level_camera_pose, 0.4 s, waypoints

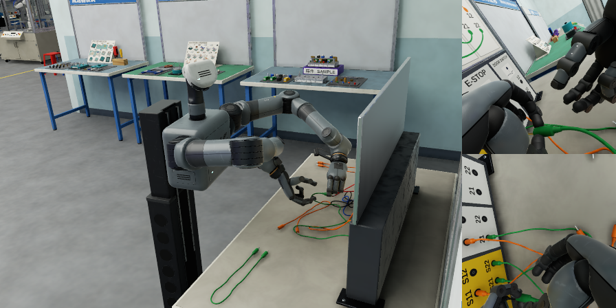R 256 755 1403, 98 18 3, -15 91 -39, 37, tips 17 20 123, 26 73 124, 6 73 125, -13 40 67. L 324 783 1400, -17 94 -29, 15 32 94, 0, tips 17 -33 107, 25 -55 108, 6 -45 64, -14 -42 56. Base. Camera 921, -2 39 92, 100 6 0
R564689601598518503485591461037t500500500i500500500m500500500r500500500 L581696600483594471515532594000t500500500i500500500m500500500r500500500 B500500500

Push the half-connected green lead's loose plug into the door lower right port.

R570692601598517503485591461037m500500499 L583695598486593466503535594001t503491497i499507496
